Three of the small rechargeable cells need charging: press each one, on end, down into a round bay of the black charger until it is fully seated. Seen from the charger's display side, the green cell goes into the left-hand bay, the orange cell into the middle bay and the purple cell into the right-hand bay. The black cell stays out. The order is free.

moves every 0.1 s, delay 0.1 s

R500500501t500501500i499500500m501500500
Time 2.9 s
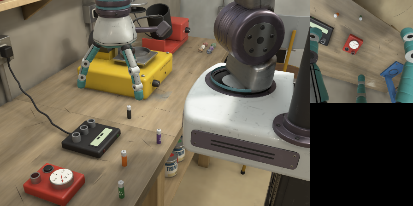C530 R485561385500600500465500406119t500431623i559534623m441534623e529470396

R500505501t500512500i490494500m510494500
R500512502
R499523502t500511499i491495499m509495499
R498533502t500507499i491495499m509495499
R498541502t500506500i490494500m510494500
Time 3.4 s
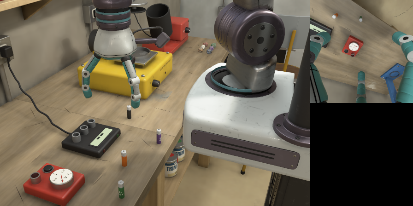C530 R484568385500600500465500406098t500444623i548528623m452528623e525471396

R498544502t500505500i489494500m511494500
R498545502t500505500i489494500m511494500
R499545502t500506500i490494500m510494500
R500545501t500508500i490494500m510494500
R500545501t500509500i490494500m510494500
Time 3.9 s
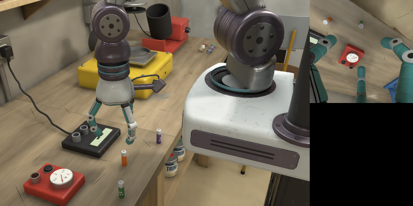C530 R483595385501600500465500406066t500454623i532518623m468518623e501484391

R500544501t500509500i496497500m504497500
R500542501t500511500i496497500m504497500
R500536501t500512500
R500530501t500507498i488493496m512493496
R501523501t500504500i499499500m501499500
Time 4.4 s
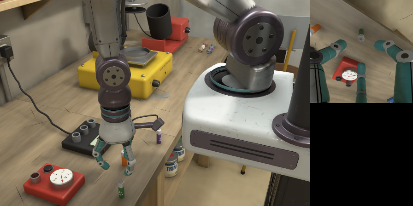C530 R483614385501600500465500406046t500469623i525515623m475515623e487499388

R501517501t500508498i489494497m511494497
R501509501t500517495i483490492m517490492
R501503501t500500501i504502501m496502501
hold
hold
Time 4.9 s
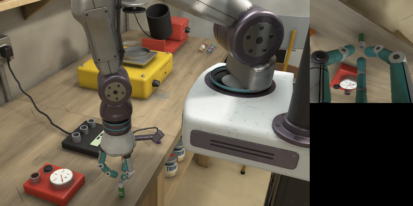C530 R483621385500600500465500406023t500479621i514508620m486508620e482506387

Rt500496501
hold
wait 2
R501499502
hold
hold
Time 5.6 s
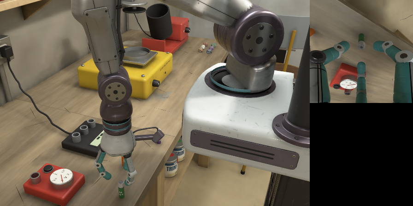C530 R483621385500600500465500406042t500472623i524514623m476514623e482506387

R501501500t500501500i499500500m501500500
R500504500t500512500i490494500m510494500
R500508499
R500512500t500513500i490494500m510494500
R500514500t500505500i494496500m506496500
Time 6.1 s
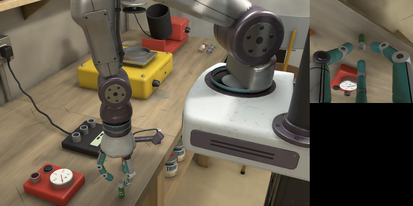C530 R483622385500600500465500406028t500481623i518510623m482510623e482508386

R500512501t500505498i494496497m506496497
R501509501t500504500i496498500m504498500
R501506501t500503499i497498499m503498499
R501503500t500508496i491495495m509495495
Rt500513493i484491489m517490489
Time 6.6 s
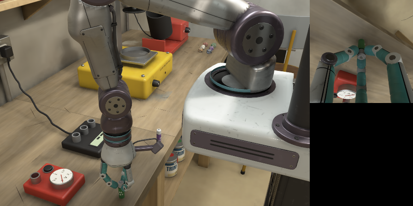C530 R482628385500600500465500406012t500488623i511506623m489506623e479514386

Rt500513492i483490488m518490488
R501500501
Rt500512493i485491490
hold
hold
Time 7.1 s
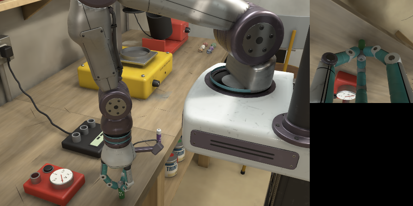C530 R482628385500600500465500406008t500490621i509505621m490506622e479514386

R500491501
R500480501
R499467504
R496460508
R487464519
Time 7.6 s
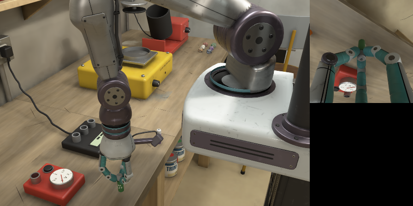C530 R482618386500600500465500406008t500490622i509505621m490506622e485502389

R479474530
R473485538
R470494541
R469499542
R470500542
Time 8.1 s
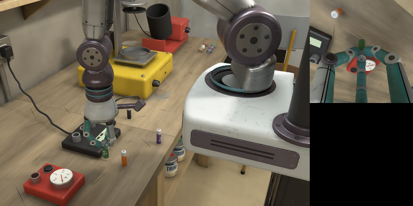C530 R470609400500600500465500406008t500490622i509505621m490506622e487497402

R470500542i484492490m518490488
R470500541i484493490
R471502541t500511494i484493490
R473503539i484493490m518490487
R477507533i484493490
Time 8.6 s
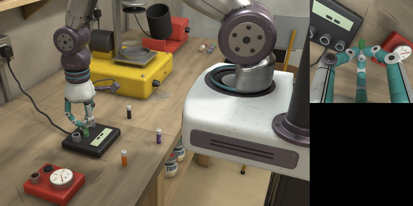C530 R453609422501600500465500406008t500490622i509505621m490506622e484504416

R482511525i484493490
R489513516i484493491
R495512508i484493491
R499507503i484493490
R501503501i484493490
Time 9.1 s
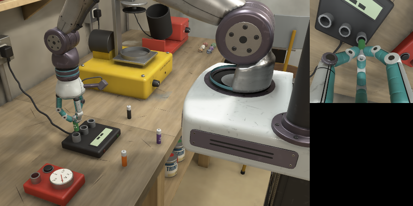C530 R444615433501600500465500406008t500490622i509505621m490506622e481515423

R501500501i484493490
Ri484493490
Ri484493490
R500500500i484493490
R500501500i484493490
R500502499i484493490
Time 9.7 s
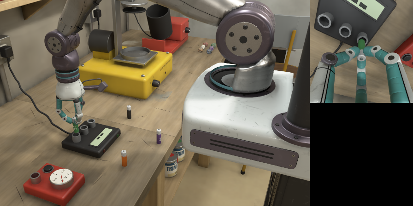C530 R444615433500600500465500406008t500490622i509505621m490506622e481515423

R500502499i484493490
R501503500i484494490
R501505501i484494490
R502505501i484494490
R502505500i484494490
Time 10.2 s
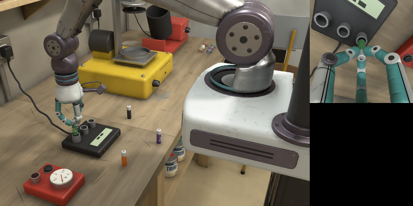C530 R443617433500600500465500406008t500490622i509505621m490506622e480517423

R501505500i484494490m518490487
R501505501i484494490m518490487
R502505501i484494490m518490487
R502505501i483494490m518490487
R502504500i483494490m518490487
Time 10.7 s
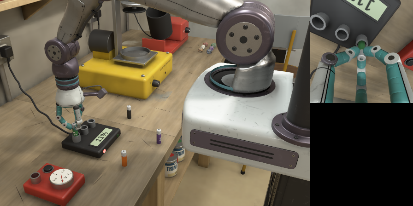C530 R443620433500600500465500406008t500490622i509505621m490506622e479520423

R501504500i483494490m518490487
R501504500i483494490
R501503501i483494490
R502502501t499511494i483494490m518490487
R502503501t499511494i483494490m518490487
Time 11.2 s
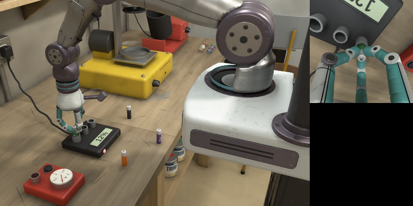C530 R443622433500600500465500406008t500490622i509505621m490506621e479521423

R501499501t499511494i483494490m518491488
Rt499511494i483494490m518491488
Rt499511494i483494490
Rt499511494i483495490m518490487
Rt499511494i483495490m518490487
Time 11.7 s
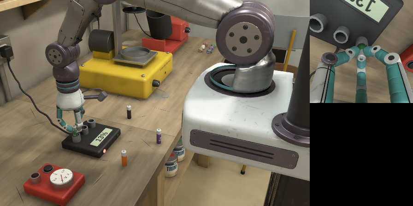C530 R443622433500600500465500406008t500490622i509505621m490506621e479521423

Rt499511494i483495490m518490487
Rt500507496i489496494m512493492
Rt500502499i497499499m503498499
Rt500498500i501501500m499501500
R502498500t500497500i503502500m497502500
